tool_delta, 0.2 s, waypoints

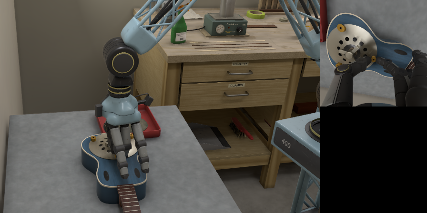R -72 695 1053, 0 100 -1, 48 -1 -88, 11, tips 0 -18 175, 30 109 168, 0 16 177, -30 112 168. Camera 780, 3 46 89, 100 -7 0

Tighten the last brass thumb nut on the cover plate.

R500500500500500549489t500502499i500494504m500495498r500496503
